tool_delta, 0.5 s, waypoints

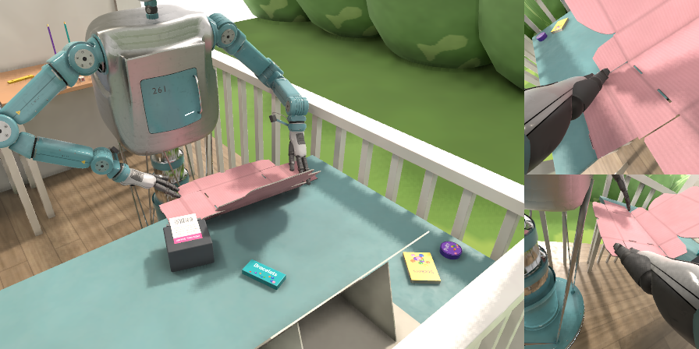R -400 875 1219, 0 94 33, 100 3 -9, 29, tips 55 104 74, 27 143 97, 5 153 103. L 82 852 1348, -35 93 9, -47 -25 85, 31, tips 55 -104 74, 27 -143 97, 6 -157 98. Base. Camera 1628, -1 55 84, 100 2 0

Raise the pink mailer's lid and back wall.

R477524491500500500499t499500500i500500500m500502496 L483512500499500500497t499500500i500500500m497506507 B500500500
